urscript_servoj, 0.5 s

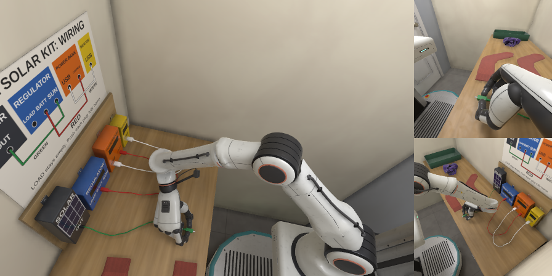R joints 17 50 86 -118 -101 104, 500 -31 27, -53 5 -85, 7 100 2, 0, tips 24 50 154, 26 80 157, 9 62 94, -14 59 84, -31 58 76. Torso joints 541. Camera 530 238 892, -2 -66 -75, -97 -15 16
servoj([0.2974, 0.8814, 1.4987, -2.0648, -1.7672, 1.8193])
rq_move(254)
set_thumb([0.024, 0.050, 0.154])
set_index([0.026, 0.080, 0.157])
set_middle([0.009, 0.062, 0.094])
set_ring([-0.014, 0.059, 0.084])
set_little([-0.031, 0.058, 0.076])
set_torso([0.541])

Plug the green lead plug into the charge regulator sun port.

servoj([0.3894, 0.8490, 1.4648, -1.9238, -1.7765, 1.9441])
rq_move(255)
set_thumb([0.025, 0.054, 0.152])
set_index([0.027, 0.076, 0.155])
set_middle([0.009, 0.062, 0.095])
set_ring([-0.014, 0.059, 0.083])
set_little([-0.030, 0.058, 0.076])
